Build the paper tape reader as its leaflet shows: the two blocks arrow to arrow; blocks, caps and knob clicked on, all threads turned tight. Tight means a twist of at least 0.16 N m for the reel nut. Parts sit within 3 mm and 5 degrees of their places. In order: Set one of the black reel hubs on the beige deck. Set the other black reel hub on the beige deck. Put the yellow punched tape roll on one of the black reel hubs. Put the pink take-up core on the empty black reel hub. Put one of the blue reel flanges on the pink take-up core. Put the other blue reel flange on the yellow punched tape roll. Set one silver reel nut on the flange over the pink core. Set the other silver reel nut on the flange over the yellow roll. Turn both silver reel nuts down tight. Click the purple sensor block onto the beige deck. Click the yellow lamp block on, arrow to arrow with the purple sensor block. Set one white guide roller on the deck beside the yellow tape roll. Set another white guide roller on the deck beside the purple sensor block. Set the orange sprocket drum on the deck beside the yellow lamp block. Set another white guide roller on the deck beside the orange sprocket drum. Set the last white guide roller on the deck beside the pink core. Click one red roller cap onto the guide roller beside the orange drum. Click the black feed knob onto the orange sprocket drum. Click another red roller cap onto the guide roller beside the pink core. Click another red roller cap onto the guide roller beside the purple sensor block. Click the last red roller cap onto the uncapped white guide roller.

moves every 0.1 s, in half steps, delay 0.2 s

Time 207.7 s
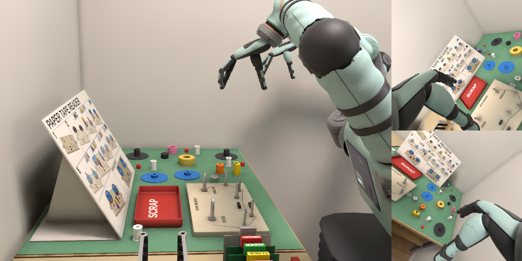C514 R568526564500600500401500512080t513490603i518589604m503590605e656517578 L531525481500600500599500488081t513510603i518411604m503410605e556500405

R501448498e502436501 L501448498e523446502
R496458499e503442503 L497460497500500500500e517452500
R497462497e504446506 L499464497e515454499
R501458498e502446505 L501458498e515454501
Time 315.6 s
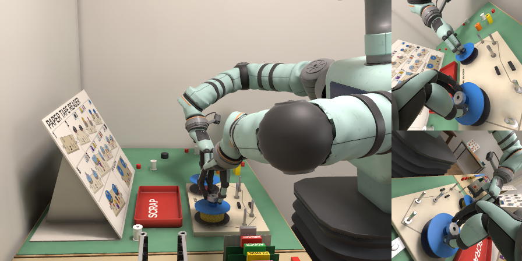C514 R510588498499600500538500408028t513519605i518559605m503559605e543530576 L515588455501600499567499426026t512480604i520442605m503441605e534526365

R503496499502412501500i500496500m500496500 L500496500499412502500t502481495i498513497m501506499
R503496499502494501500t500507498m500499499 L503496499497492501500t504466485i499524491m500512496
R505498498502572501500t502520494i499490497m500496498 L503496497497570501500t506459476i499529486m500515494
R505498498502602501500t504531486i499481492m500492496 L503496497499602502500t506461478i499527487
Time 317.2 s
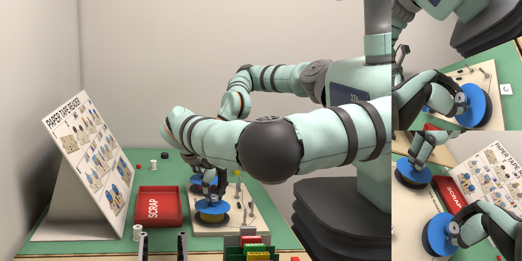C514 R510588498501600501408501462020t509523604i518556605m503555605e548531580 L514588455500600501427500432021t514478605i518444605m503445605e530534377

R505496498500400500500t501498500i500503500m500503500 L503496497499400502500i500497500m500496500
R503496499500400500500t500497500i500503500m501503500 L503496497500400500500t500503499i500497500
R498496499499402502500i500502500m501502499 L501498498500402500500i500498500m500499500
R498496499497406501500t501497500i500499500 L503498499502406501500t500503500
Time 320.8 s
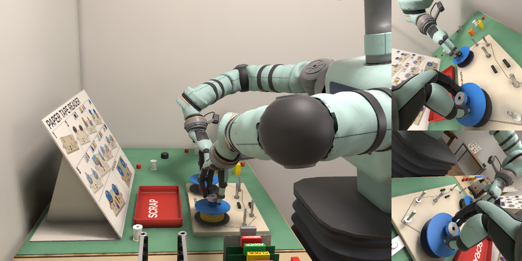C514 R510588498500600500532500405031t512517604i518561605m503562605e543531576 L514588455500600500550500413031t513483605i518439605m503439605e535524364

hold
hold
R502498501
L502498501
hold
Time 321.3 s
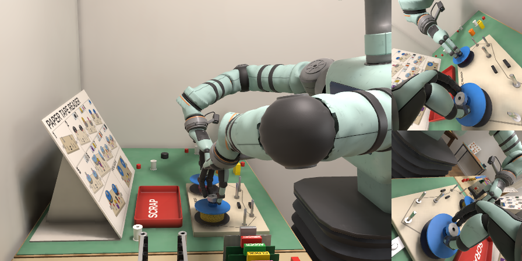C514 R510588498500600499532500405031t512517604i518561605m503562605e543531576 L514587455500600500550500413031t513483605i518439605m503439605e535524364

hold
hold
R503500499502518501500t501502500i499499500 L501500498500512500500t500499500
R504500500500534500500t501511499i499493499m500497500 L501502496500520500500t500497500i500502500m500502500
R504498500499526502500t500503500i500496500m500496500 L501500498500514500500t500491500i500508500m500508500
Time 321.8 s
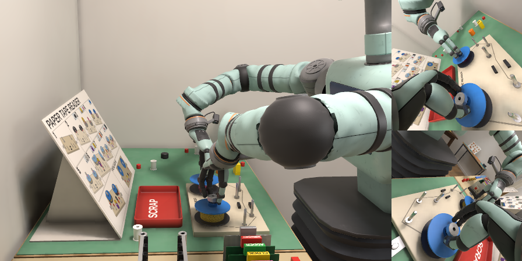C514 R510588498500600500532500405031t512517604i518561605m503562605e543531576 L514587456500600500550500413031t513483605i518439605m503439605e535524364

Rt500507501i500492501m500491501 Lt500488500i500512500m500511500
R503498499t500499501i500493501m500491501 Lt500495499i500503500m500501500
Rt501513497i500493498m500498499 Lt502481493i499510496m501502498
Rt503524491i499488494m501497497 Lt504466482i499520490m501507495
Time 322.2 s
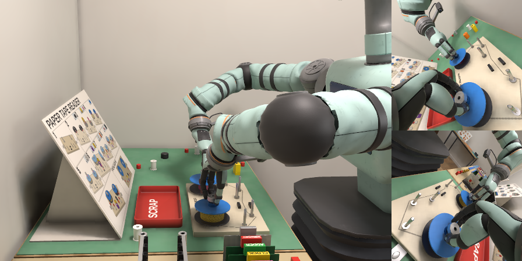C514 R511588498499600500516500401023t513522604i518556605m503558605e546530579 L514588456500600500541500409021t513478605i518444606m503445605e535523364

R502498501500502500500t504532485i499483491m501494495 L503498499500502500500t506458475i499528486m501513494
R502498501500514500500t504532484i499482491m501493496 L503496499500514500500t506460477
R501496498500526500500t504534482i499478490m500490495 L504496500500526500500t507460476i498529486m500513495
R501496498500530500500t505536479i499476488m500488495 L504496500500530500500
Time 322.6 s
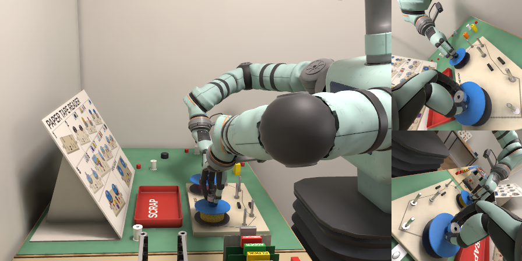C514 R511588498499600500515500401018t513525604i517554605m504556604e546530579 L514588455500600500540500408017t512475604i518444605m503446604e535524364

R503496499500532500500t506537478i497475488 L504496500500530500500m501512495
R501494496500532500500i492482491m501487494 L504496500500530500500i499530485
R499494497500532500500m501485494 L505496498502532501500
R496496499499532502500 L505496498502532501500
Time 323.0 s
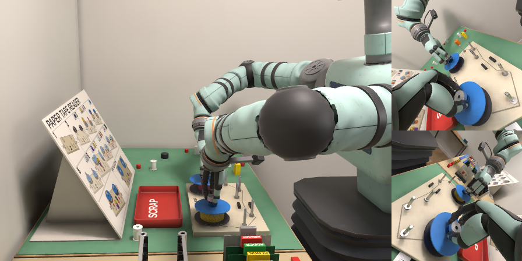C514 R511589499500600500493500400014t510527603i523550603m503557604e549528581 L514588455500600500520500402016t515474604i517444605m502448604e535522364

R497496497499532502500 L503496497501530498500
R497494497500534500500t513534479i493482491m500483493 L503496499499530497500t501461476
R497494497500534500500 L504496500500532500500
R496496499502534501500t516534479m501482492 L503496497500532500500
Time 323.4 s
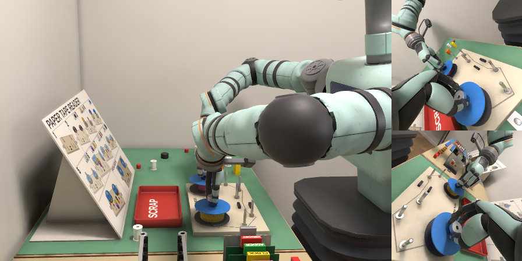C514 R511589499500600500470500405012t506528602i523548603m504559605e552526582 L514588455500600501497501400015t518473604i518444605m502447604e534525365

R496496499502534501500 L503496497500532500500t498462477
R494494498502534501500t518534479i494483491 L505496498500532500500
R494494500502534501500 L505496498498530499500
R494494500501534503500t519534478i494483490m499480491e493504495 L503498497498532499500t496462477
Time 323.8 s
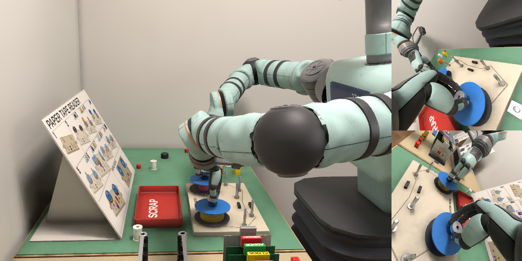C514 R512589498500600500448500415012t505529602i523547603m504560605e552526583 L514588455500600501474501403014t520473603i518444605m502447604e533529367

R490496505501534503500t502533479i497481489m499479493 L503498497500532500500
R489496511502534501500t498522486i498481490 L497496501499532502500t497465478i498527486m502517492
R494496515502532501500t499520487i498481490 L497496503497530501500t497474486i498521491m502514494
R496498516499522502500t497511495i499488495m501490496 L493496506497516501500t499492497i499503499m500506498
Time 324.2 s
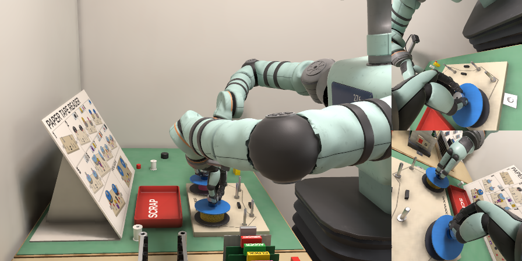C514 R512588496500600500429500429000t521543597i518545602m503555604e551528582 L515588454501600501453501412012t517470603i518447604m502443605e532532371

Rt493490504i499502500m501499498 Lt502503501i500490503m499501500
Rt491476507i500513502m501505500 Lt501505501i499488503m499501500
Rt491474507i500513502m500506500 Li499491502m500500499
Rt488469507i500511502m500506501 Lt500504500i499494501m500500499
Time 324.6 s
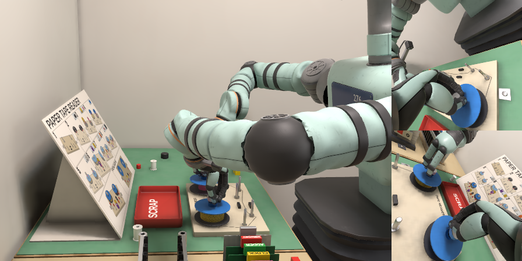C514 R511588496500600500419499441000t522544598i519548603m503556605e550529581 L515588454500600501441501419009t517468602i519453603m502440606e531532374

Rt486465507i500505501m500503501 Lt498508500i499494500m500496499
Rt485462506m500501500 Lt496511501i499493500m501495500
Rt483471500 L500496504t494511501i498493500m501497500
Rt496497500 L502496501500500500500t496506501i499498500m501500500
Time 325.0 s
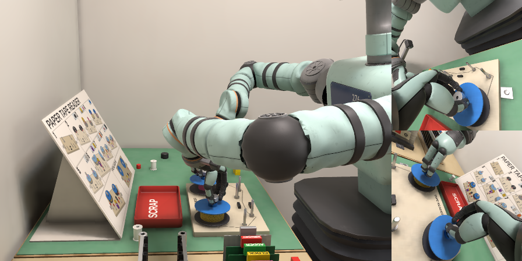C514 R511588497500600500419500442020t521528603i518561606m503562606e550529582 L514588454500600501441501419021t518474603i519442605m502439605e530532374

Rt502510500 Lt498501500i500502500m501503500
Rt505514501 Lt499499500
hold
hold
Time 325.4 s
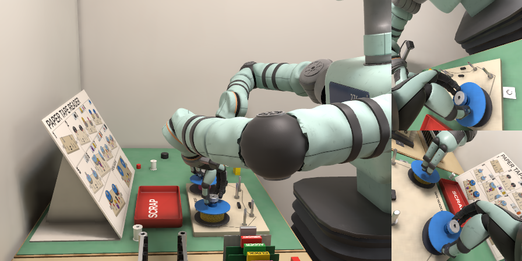C514 R511588499500600500419500442041t509508605i518561606m503562605e551529582 L514588455500600500441500419034t513483604i517437605m503437605e530532374

hold
hold
hold
hold
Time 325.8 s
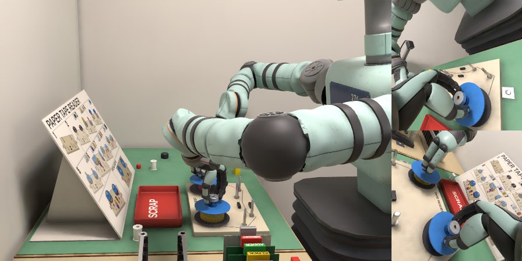C514 R511588498500600500419500441032t512517605i518561606m503562605e551529582 L514588455500600500441500419031t513482604i518439605m503439605e531532374

R503494497
hold
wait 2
R501498498 L502496501500468500500t500498500
L502496501500434500500t501489498i499507499m500504499
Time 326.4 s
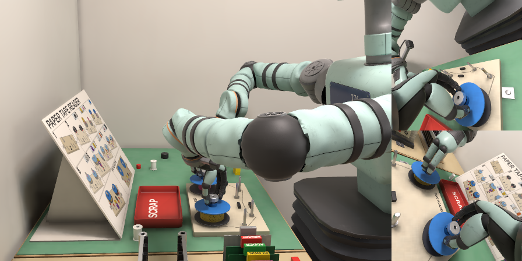C514 R511588498500600500419500441031t512517605i518561606m503562605e551529582 L514588455500600500441500419031t513482604i518439605m503439605e531532374

L503496499500422500500t500497500i500502500m500501500e515466461
L503496499500422500500t501488498i500508499m500505499
L503496499502422501500t500505501i500497501m500498501
L503496499502428501500t500504501m500501501
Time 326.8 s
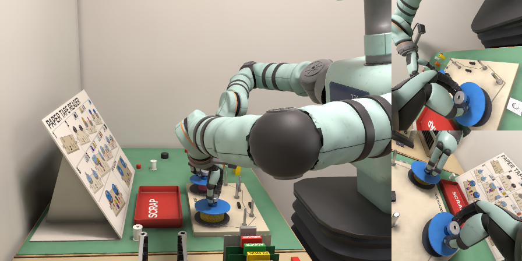C514 R511588498500600500419500441031t512517605i518561606m503562605e551529582 L514588455500600499477500403023t513477603i517442605m503441605e533528368

L502496501502456501500m500506501
Lt500494499i500505499m500503499
Lt502474492i500518495m500507497
Lt500495500i500505500m500501500
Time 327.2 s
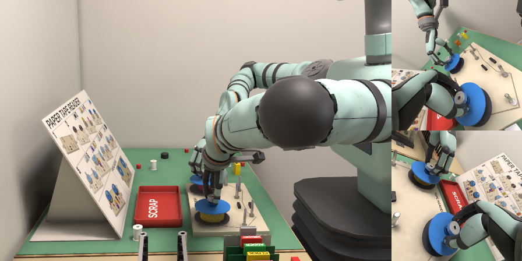C514 R511588498499600500419500441031t512517605i518561606m503562605e551529582 L514588455500600500525500403027t513480604i518440605m503442606e534519365

Lt501495499i500502500m500502500
Lt503479492i499514495m501508497
Lt505463481i499525489m501514494
L503498499500502500500t506459476i499528487m501515493
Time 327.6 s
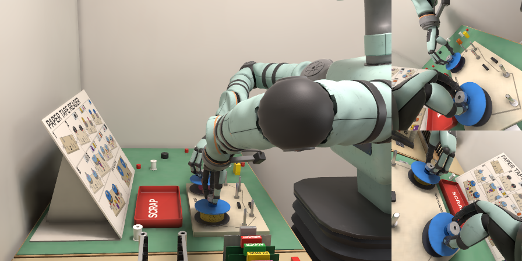C514 R511588498500600500419500441031t512517605i518561606m503562605e551529582 L514588455500600500526500403020t513477604i518443605m503445605e534519365

L504498500500514500500t507459475i500529486m500515493
L503498499500526500500
L503496499500532500500i501529486
L504496500500534500500m502513495
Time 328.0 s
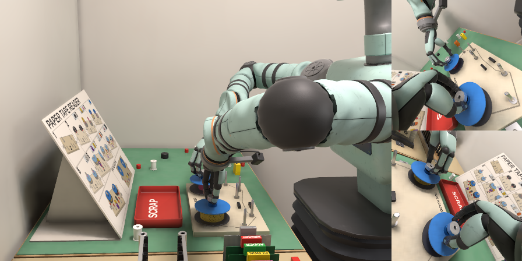C514 R511588498500600500419500441031t512517605i518561606m503562605e551529582 L514588455500600500519500402016t512475604i516444605m502448604e534519365

L505498498500534500500
L505498498500534500500t503461476i500530485m503511495
R504496500 L507498498500534500500
L509496499500534500500t499461477i500531485
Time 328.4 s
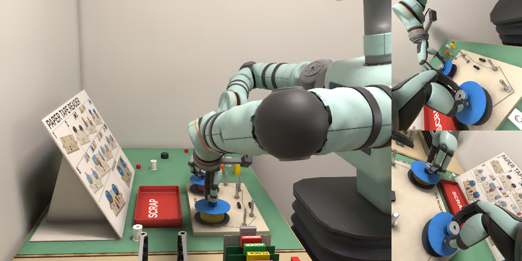C514 R510588498500600500419500441031t512517605i518561606m503562605e551529582 L513588455500600500494500400014t518474603i516443605m502450604e534522366

L511496498500534500500
L512498496500536500500t495462476m501509495
L512496496498536499500
L512496496497536501500
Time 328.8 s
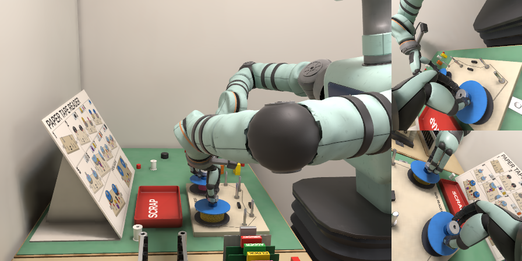C514 R510588498500600500419500441031t512517605i518561606m503562605e551529582 L513588455500600501470501405013t521473603i516443605m503451604e533527368

L512498496499536502500t493462476i500532484
L508498496500534500500t495470485i499524490m501509496
L506498496498522499500t496489497i500508498m500504499
Lt499501500i501499500m501500500
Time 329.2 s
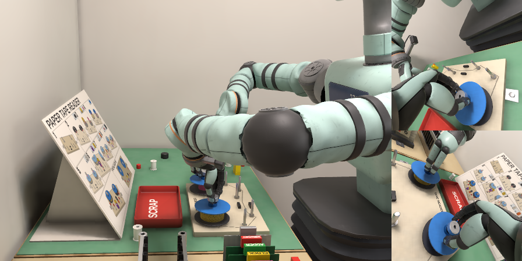C514 R511588498500600500419500441031t512517605i518561606m503562605e551529582 L514588456500600501446501416014t521473603i517444605m503449604e531530372

Lt498502500i502498500m501499500
L507498494500502500500t498502500i501498500m501498500
Lt498502500i500498500m500499499
Lt498507500i500495500m500495499
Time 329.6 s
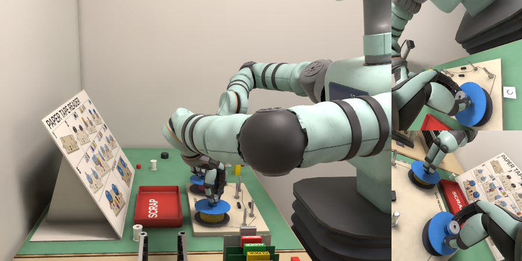C514 R511588498500600500419500441031t512517605i518561606m503562605e551529582 L514588456500600500441500419019t522475603i517442605m503446605e530531374

Lt495507501m500494499
Lt494506501i501498500m501493500
Lt494503501i501501500m500496501
Lt496501500m500499501
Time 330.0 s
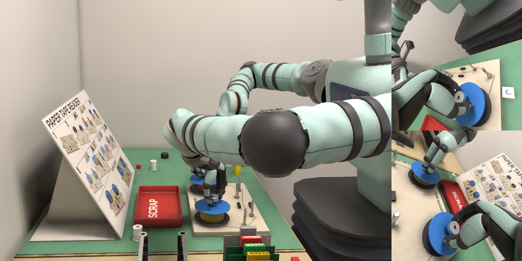C514 R511588498500600500419500441031t512517605i518561606m503562605e551529582 L514588455500600500441500419029t519481604i517437605m503441604e530531374

Lt497500500
Lm500501500
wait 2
R503486499t501499500i500501500m500501500 L503486499t500501500i500499500m500499500
R503476499 L503476499
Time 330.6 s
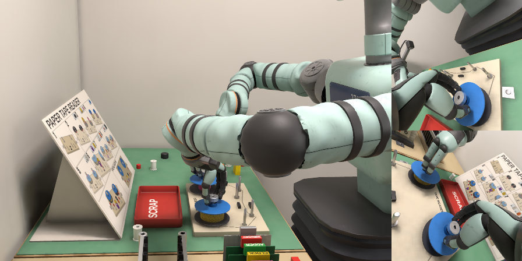C514 R511588498500600500419500441031t512517605i518561606m503562605e551529582 L514588455500600500441500419031t513482604i518439605m503438605e530531374

R503472499 L503472499e499478502
R503474499 L503474497
R503482499 L503482499
hold
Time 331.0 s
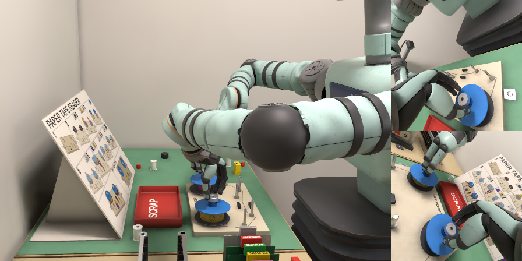C514 R511585498500600500419500442033t513517605i518562606m503562605e551526582 L514584455500600500441500419033t513483604i518438605m503438605e530528374

hold
hold
hold
Rt500497500i499504500m500496498
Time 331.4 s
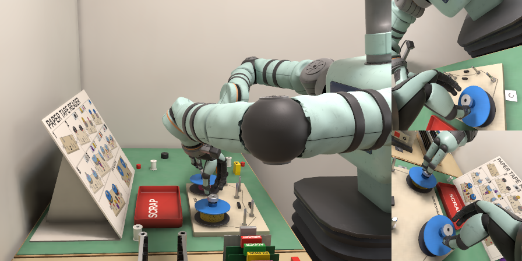C514 R511583498500600500419500441033t513516605i518562606m503562605e551525582 L514582455500600500441500419033t513483604i518438605m503438605e530526374

Rt500489501i498513501m500486489
Rt500480500i496521500m501475473
Rt500477498i496522498m502479465
Rt500482497i497515497m502488469
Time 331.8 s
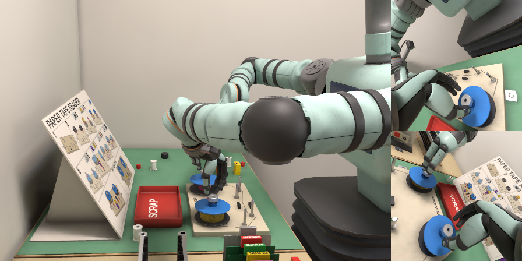C514 R511583498499600500419500441038t513511606i517570607m503554599e551525582 L514582455500600500441500419033t513483604i518438605m503438605e530526374

Rm501498482
Rt500495499m500499492
hold
hold
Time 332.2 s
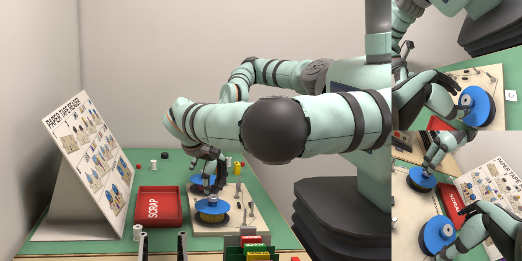C514 R511583498500600500419500441059t513491603i513589604m505537564e551525582 L514582455500600500441500419033t513483604i518438605m503438605e530526374

R501476498500502500500t500508502i499498501m500500499 L507492488500492500500
R502452501500506500500t500512501i499492501 L514488475500484500500
R504426506502512501500t500512501i499489501 L519482462500476500500
R506408513502516501500t500512500i500488501 L522478453500470500500
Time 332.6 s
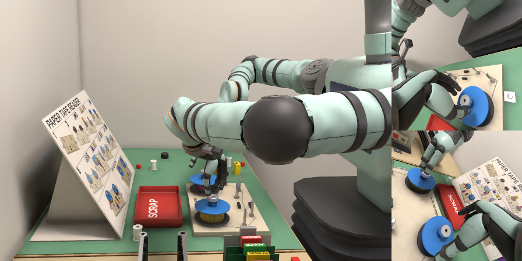C514 R510579498500600500418500443057t513492604i513588604m505536563e551524582 L515582454500600500444500417033t513483604i518438605m503438605e531526373

R508406529500516500500t500511500i500488500 L523476449500466500500
R510416548500516500500t500512500i500488500 L523476449500464500500
R511444573501516498500t500506500i500490500e588452529 L525474450500466500500
R509470591501514498500t500504500i500495500e605452522 L525474452501466498500
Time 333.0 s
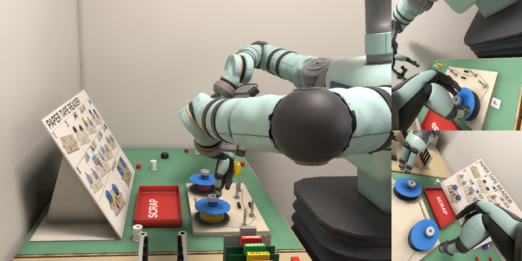C514 R512561504499600500412499452035t513507605i513573605m505537562e557512584 L519577443500600500466500406033t513483604i518438605m503438605e538521359

R492486595500514500500t500502500i500497500 L523476451501466498500
R470494591500514500500t500504499i500495499 L523476449498466499500
R448498581500514500500t501519496i502480495m500500498 L522478448498466499500
R431498570502516501500t500502500i500497500m500500501 L522478448500466500500
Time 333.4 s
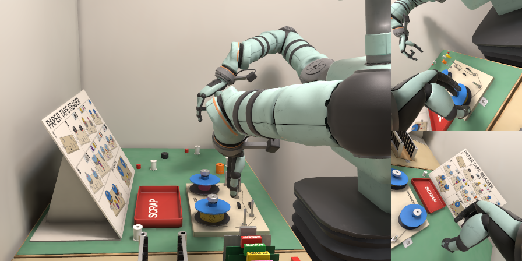C514 R511555523500600500407500463026t513513605i513565605m505537562e578499588 L524572432500600500492500400033t513483604i518438605m503438605e549515346

R421500562502516501500t500497501i500505501m500500501 L521476450500466500500e567466463
R416500554502516501500m500500501 L523474451501464498500
R414504547502514501500 L525476452499466497500
R411512539502514501500t500498500 L525478452498468499500
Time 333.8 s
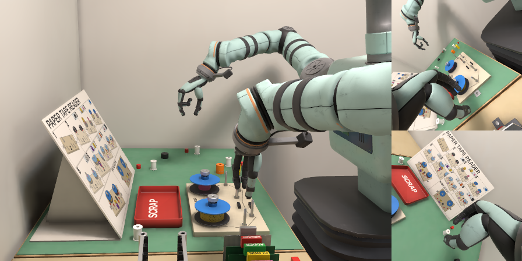C514 R495555539500600500404500474019t513517604i513561605m505536563e579499588 L528567421500600500519500402033t513483604i518438605m503438605e564508337

R409520532502514501500 L517482461500474500500
R409528526502514501500 L512488474500482500500
R408538517502516501500 L508492486500490500500
R410546511501516503500
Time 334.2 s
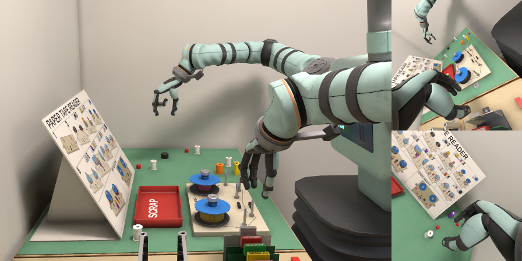C514 R475558548501600500401501484024t513514605i513565605m505536562e565510588 L532563412500600500541500409033t513483604i518438605m503438605e579503331

R415552504501516503500
R420558498501514503500
R423562490501514503500
R424564486504514501500
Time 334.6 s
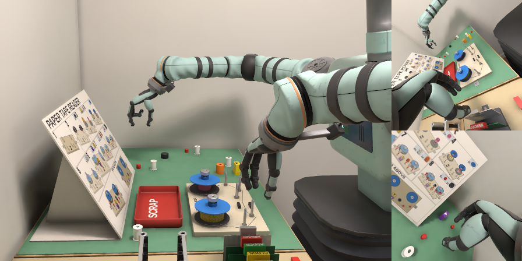C514 R456570551501600499400501496024t513514605i513565605m505536562e550522581 L533563411500600500543500410033t513483604i518438605m503438605e582502330

R426566487504514501500
R428562486501512503500
R443548487501510503500
R462534488501508503500e462520443
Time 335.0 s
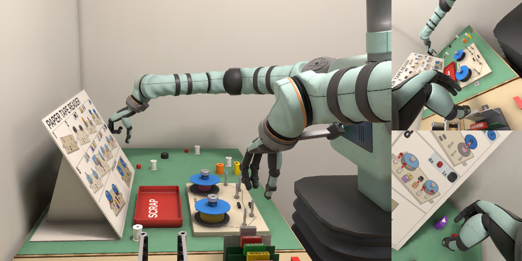C514 R439584551501600500400501506024t513514605i513565605m505536562e535533568 L533563411500600500543500410033t513483604i518438605m503438605e582502330

R483516489
R496502492
hold
hold
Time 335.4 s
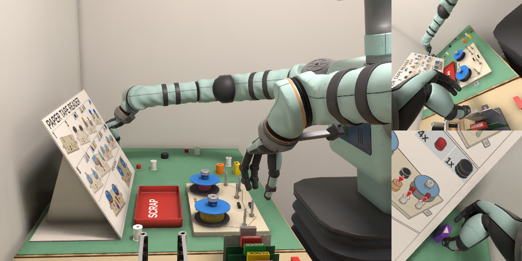C514 R431591549501600500401501510024t513514605i513565605m505536562e527538557 L533563410500600500543500410033t513483604i518438605m503438605e582503330

hold
hold
R503512499
R504526500
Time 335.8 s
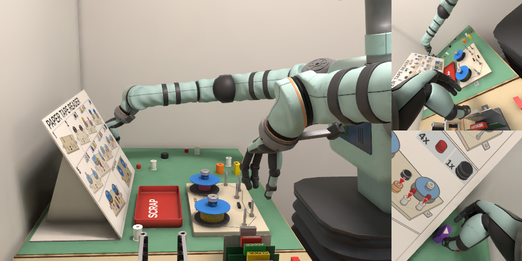C514 R431591549500600500401500510024t513514605i513565605m505536562e527538556 L533563411500600500543500410033t513483604i518438605m503438605e582503330

R504528500
R504524500t500504500i500497500
R504514500t500506500i500495500
hold
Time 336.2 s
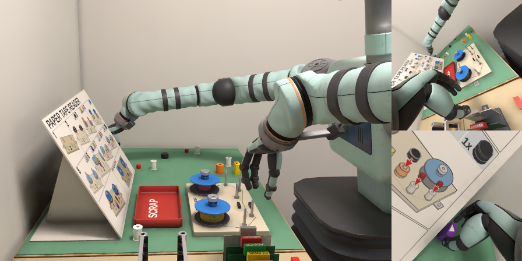C514 R431597549500600500401500510024t513514605i513565605m505536562e527541555 L533563411500600500543500410033t513483604i518438605m503438605e582503330

Rt500505500i500495500
Rt500505500i500495500
Rt500501500i500499500
Rt500505499i500495499m500500499
R503482499t500509498i501491498m500500497
